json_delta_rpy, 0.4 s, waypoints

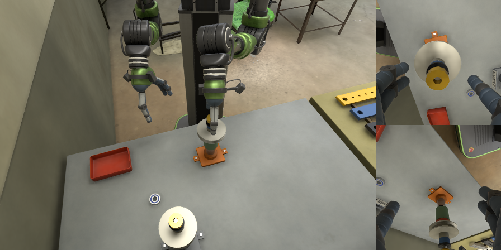R 445 -110 222, 8 30 -95, -97 26 0, 117, tips 0 -68 146, 12 66 147, -12 66 147. L 495 82 238, 1 0 -100, 99 12 1, 86, tips 0 53 146, 12 -51 146, -12 -50 147. Base. Camera 951 104 776, -61 -14 -78, -15 99 -6

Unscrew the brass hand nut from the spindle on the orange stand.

{"right": {"position": {"x": -0.6, "y": 1.0, "z": 0.4}, "rotation": {"roll": -0.1, "pitch": -0.1, "yaw": 0.0}, "thumb": {"thumb_x": 0.0, "thumb_y": -0.3, "thumb_z": -0.1}, "index": {"index_x": 0.0, "index_y": 0.4, "index_z": -0.1}, "middle": {"middle_x": 0.0, "middle_y": 0.4, "middle_z": -0.1}}, "left": {"position": {"x": 0.3, "y": 0.0, "z": -1.3}, "rotation": {"roll": 0.1, "pitch": 0.4, "yaw": 0.0}, "grip": 0.55, "thumb": {"thumb_x": 0.0, "thumb_y": -10.5, "thumb_z": 0.0}, "index": {"index_x": 0.0, "index_y": 10.5, "index_z": 0.0}, "middle": {"middle_x": 0.0, "middle_y": 9.5, "middle_z": 0.0}}, "base": {"forward": 0.1, "left": -0.2, "turn_left": 0.0}}
